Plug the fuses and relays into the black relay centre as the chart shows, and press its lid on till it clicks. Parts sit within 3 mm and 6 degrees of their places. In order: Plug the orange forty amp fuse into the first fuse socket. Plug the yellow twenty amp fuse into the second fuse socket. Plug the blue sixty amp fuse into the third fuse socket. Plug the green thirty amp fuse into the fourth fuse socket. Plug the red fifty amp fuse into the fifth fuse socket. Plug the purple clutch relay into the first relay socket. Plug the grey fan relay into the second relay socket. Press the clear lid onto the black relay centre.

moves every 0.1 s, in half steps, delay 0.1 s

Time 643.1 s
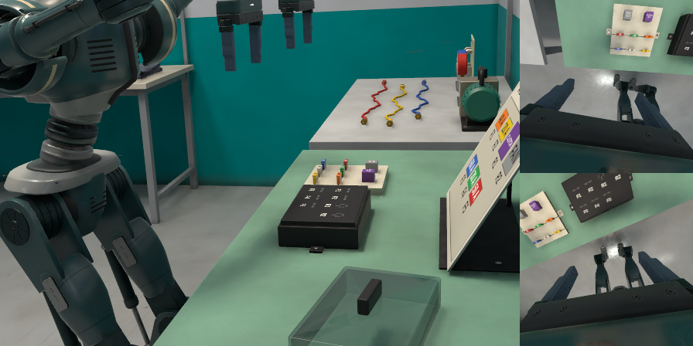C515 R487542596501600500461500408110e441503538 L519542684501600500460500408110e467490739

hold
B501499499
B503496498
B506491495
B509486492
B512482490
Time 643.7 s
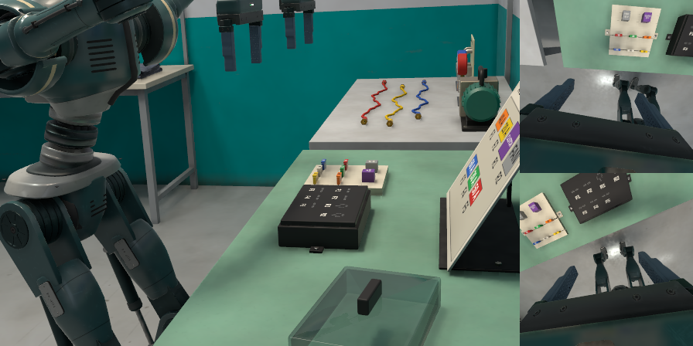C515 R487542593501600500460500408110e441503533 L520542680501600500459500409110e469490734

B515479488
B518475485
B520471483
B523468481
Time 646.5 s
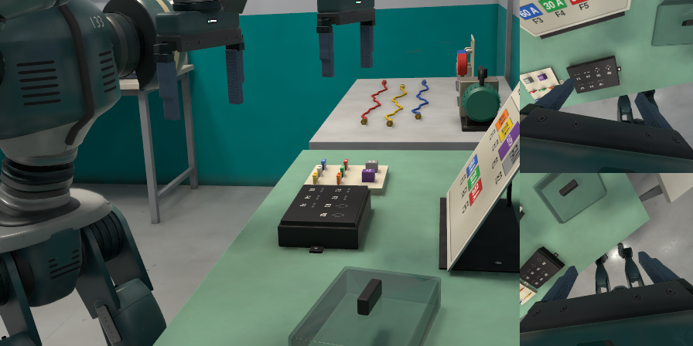C515 R477542481501600500436500423110e416503438 L533542555501600500435500424110e499490623

hold
R500502500 L500502500
R500510500e500510500 L500510500e500510500
R500526500e500526500 L500526500e500526500
R500542500e500542500 L500542500e500540500
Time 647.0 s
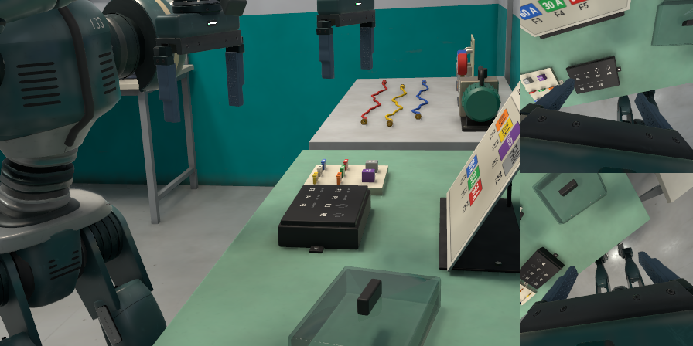C515 R477544481501600500436501423110e416504438 L533543555501600500435500424110e499490623

R500554500e499550498 L500554500e501548502
R500554500e499550498 L500554500e501548502
R500548500e500546500 L500548500e500546500
R500546500e500546500 L500546500e500546500
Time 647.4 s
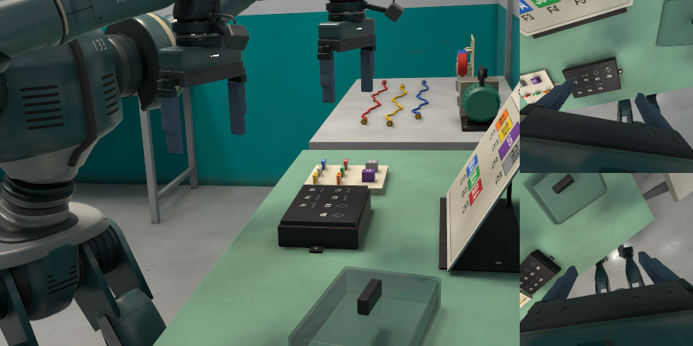C515 R477554481501600500436501423110e416513438 L533554555501600500435500424110e499500623

R500544500e500546500 L500544500e500546500
R500538500e500542500 L500538500e500542500
R500524500e499530503 L500524500e497534499
hold
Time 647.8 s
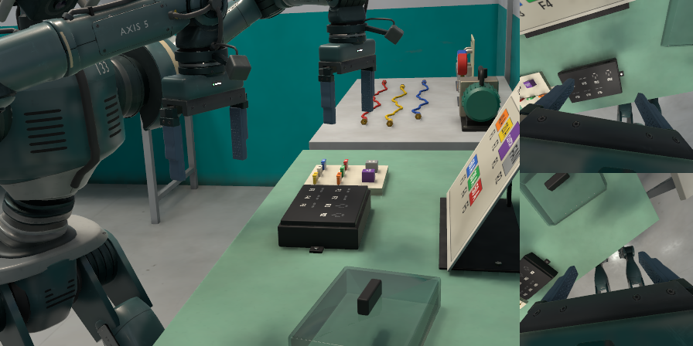C515 R477563481501600500436500423110e416522438 L533563555501600500435500424110e499509623

hold
hold
hold
hold
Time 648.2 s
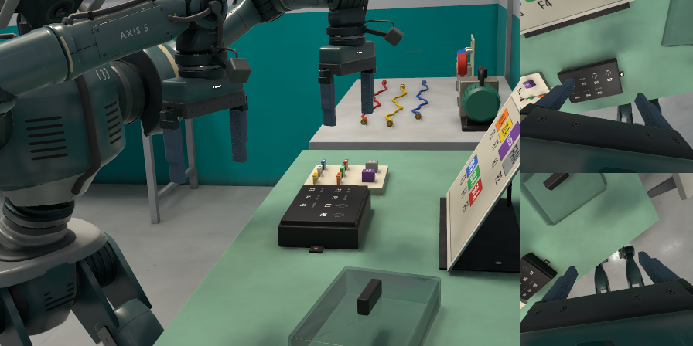C515 R477563481501600500436500423110e416524438 L533563555501600500435500424110e499511623

L499510517500486500460
L502516535500472500460
L503522548500466500460
L502522549500464500460
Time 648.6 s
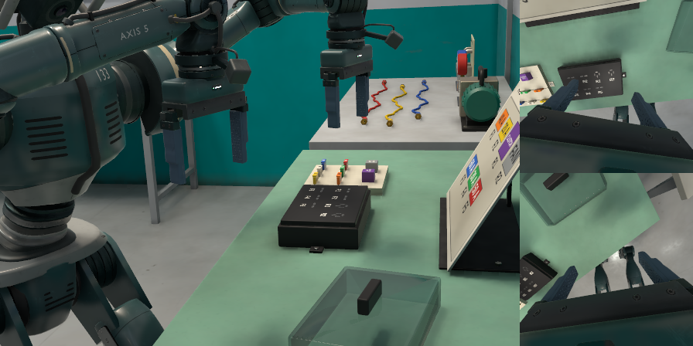C515 R477563481501600500436500423110e416524438 L533566561501600500448500415088e498515628

L502524549500462500460
L502522549500462500460
L502522549501462502460
L501522548501464502463
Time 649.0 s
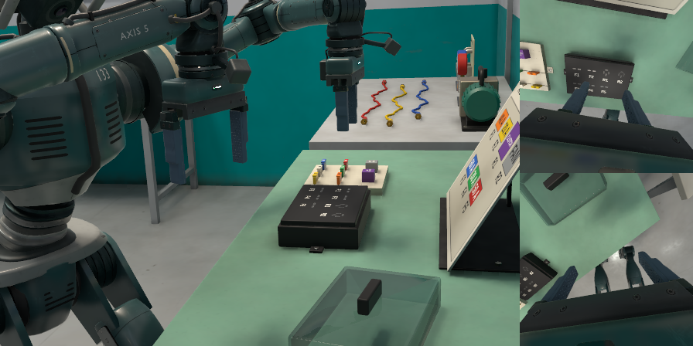C515 R477563481501600500436501423110e416524438 L534570570501600499470500405056e496524634

L502520542502468499500
L502516528502476499500e491528516
L501514526503478501500e467438512
L501514538503472501500e450414519
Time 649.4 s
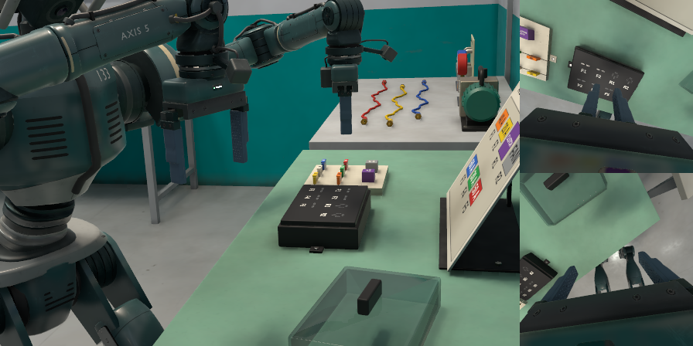C515 R477563481501600500436500423110e416524438 L534574579501600500492500400024e493531640

L502518549500466500500e453446519
L503524551498464501500e458470521
L503524551500462500500e461472517
L500524550500462500500
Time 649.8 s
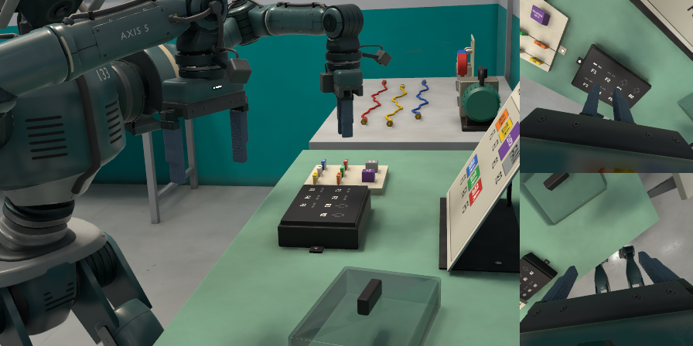C515 R477563481501600500436501423110e416524438 L535578589501600500518500402024e484522644

L502522549500462500500
L502522549500462500500
L503522551502462499500
L502522549503462501500
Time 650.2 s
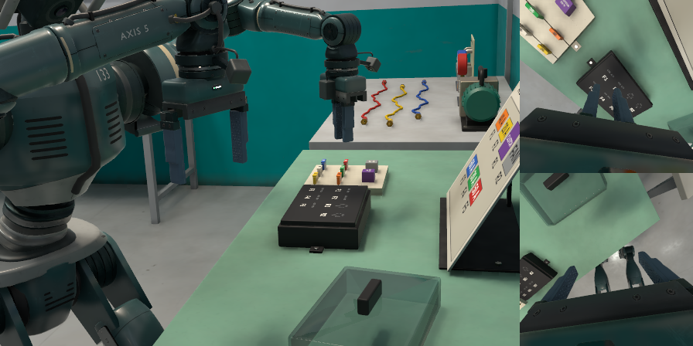C515 R477563481501600500436501423110e416524438 L535583599501600500544499410024e477518646

L503522548501462502500
L503522548500464500500
L502522549500464500500
L502522549500462500500
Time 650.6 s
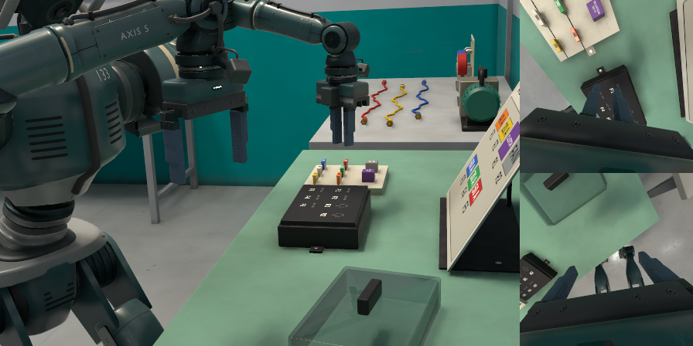C515 R477563481501600500436501423110e416524438 L536587609500600500564500423024e474516647

L502522547500464500500
L503522548502464499500
L502522549502462499500
L502522549500462500500
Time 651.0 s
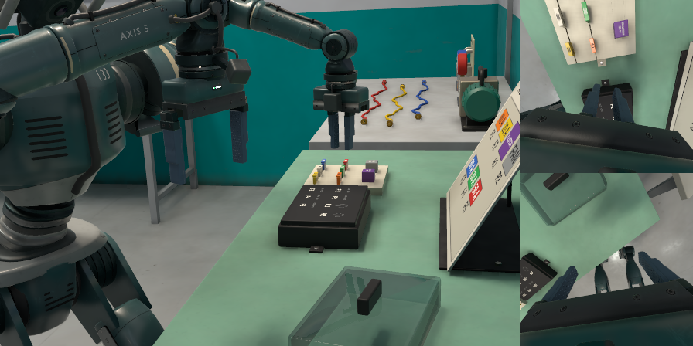C515 R477563481501600500436501423110e416524438 L536592620500600500584500446024e471514647

L503524548500462500500
L502528547500464500500
L501530545501466502500
L502536542500476500500
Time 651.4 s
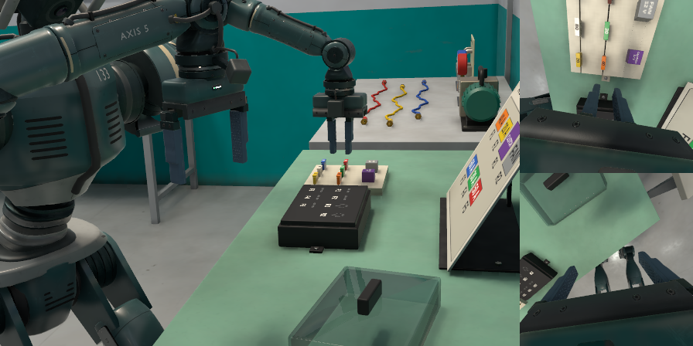C515 R477563481501600500436501423110e416524438 L537597629500600500595500468024e470513647

L501544538
L501540523
L499530510
L498518501
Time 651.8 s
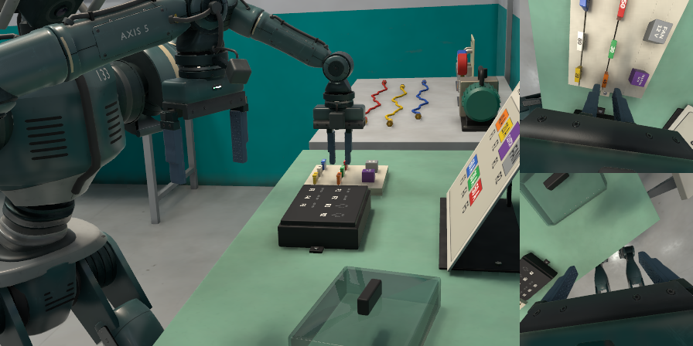C515 R477563481501600500436500423110e416524438 L537605635500600500597500475024e471516648

L500508500
hold
hold
hold
L497518507
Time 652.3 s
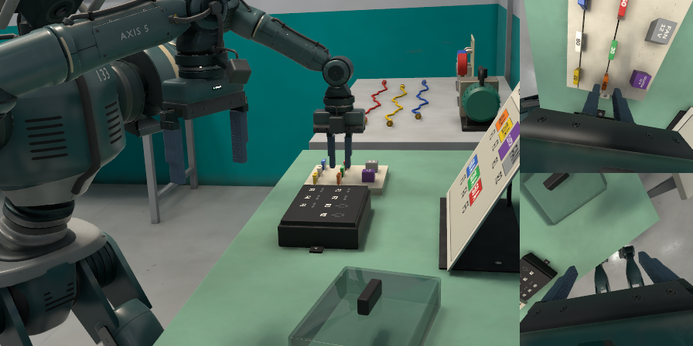C515 R477563481501600500436500423110e416524438 L537607635500600500597500475024e472516648

L496536512502498499500
L498542511
L499534506
L500520500
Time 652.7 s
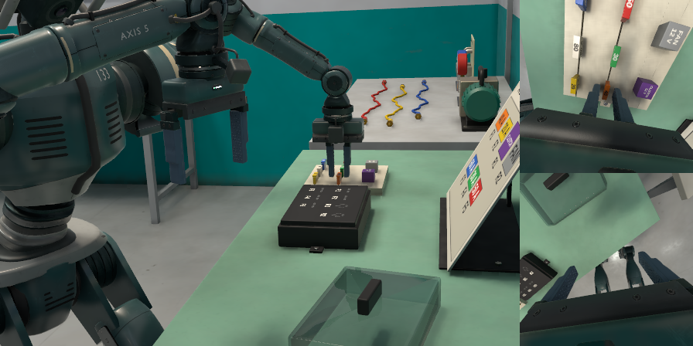C515 R477563481501600500436500423110e416524438 L536613637501600501597499476024e473518648

hold
hold
L500500500500500500476
hold
hold
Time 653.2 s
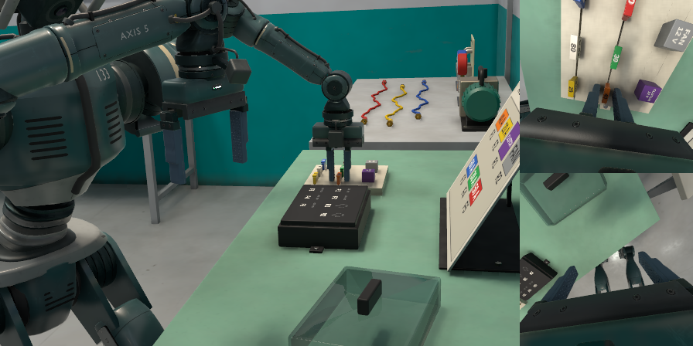C515 R477563481501600500436500423110e416524438 L536615637501600501597499476023e474519648

hold
hold
hold
L500496500
L500474500
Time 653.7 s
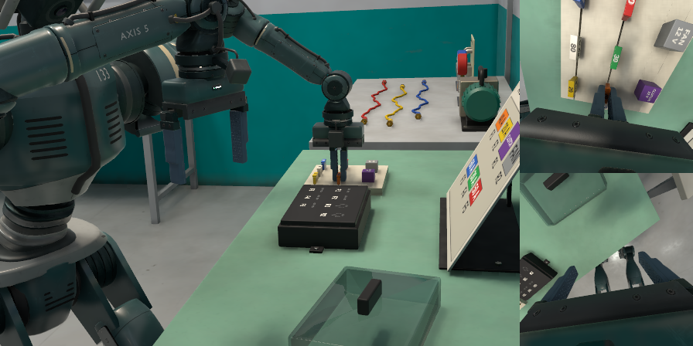C515 R477563481501600500436500423110e416524438 L536615637501600501597499476008e475519648

L499450496
L499428481
L501422461
L502438434
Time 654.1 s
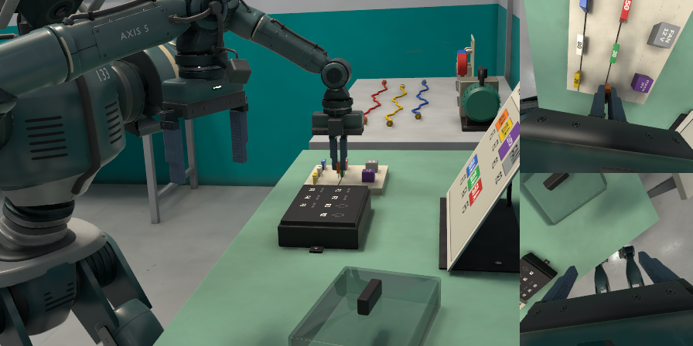C515 R477563481501600500436500423110e416524438 L536606635501600501597499476008e471516648

L500462411
L500486399498502501500
L502496395
L501500401
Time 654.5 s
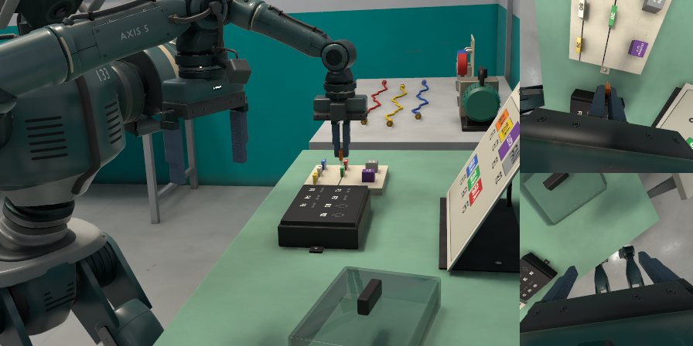C515 R477563481501600500436500423110e416524438 L536597616501600500597499475008e475514645

L501502408
L500508425
L500516442
L501520466
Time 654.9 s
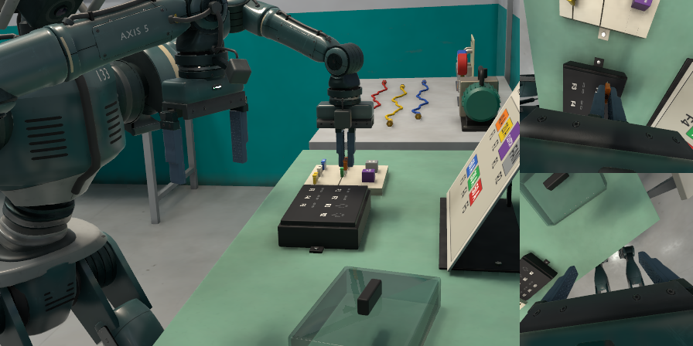C515 R477563481501600500436500423110e416524438 L537597600501600500597500475008e481517643

L501518483
L499512496
hold
L500500500
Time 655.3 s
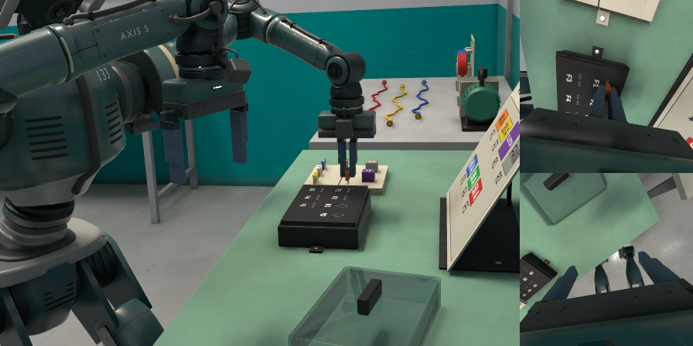C515 R477563481501600500436500423110e416524438 L537601595500600500597500475008e485520643

hold
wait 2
L500502500
L499506496
L499510496500498500500
